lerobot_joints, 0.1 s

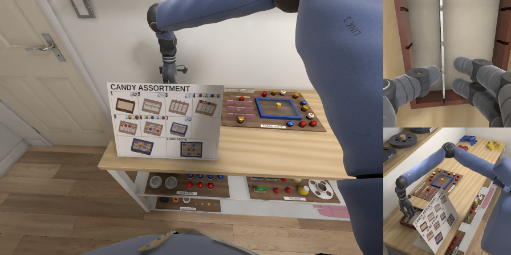R joints 112 -3 -115 77 -71 33 -11, 781 189 69, -12 0 -99, -99 0 12, 14, tips 0 -20 177, 15 17 178, -15 17 178. Torso joints 520. Base. Camera 135 8 554, 66 8 -75, 11 -99 0
{"j1.pos": 111.6, "j2.pos": -2.6, "j3.pos": -115.1, "j4.pos": 77.0, "j5.pos": -70.6, "j6.pos": 33.4, "j7.pos": -10.9, "grip.pos": 10, "thumb_x.pos": 0.0, "thumb_y.pos": -20.0, "thumb_z.pos": 176.9, "index_x.pos": 15.2, "index_y.pos": 16.9, "index_z.pos": 177.8, "middle_x.pos": -15.2, "middle_y.pos": 17.2, "middle_z.pos": 178.0, "t1.pos": 520.2, "forward.pos": 0.0, "left.pos": 0.0, "turn_left.pos": 0.0}

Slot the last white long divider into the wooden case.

{"j1.pos": 112.8, "j2.pos": 0.4, "j3.pos": -114.8, "j4.pos": 78.2, "j5.pos": -70.1, "j6.pos": 34.6, "j7.pos": 2.2, "grip.pos": 9, "thumb_x.pos": 0.0, "thumb_y.pos": -19.6, "thumb_z.pos": 176.9, "index_x.pos": 15.2, "index_y.pos": 16.3, "index_z.pos": 177.7, "middle_x.pos": -15.2, "middle_y.pos": 17.3, "middle_z.pos": 177.9, "t1.pos": 520.4, "forward.pos": 0.1, "left.pos": -0.2, "turn_left.pos": 0.0}
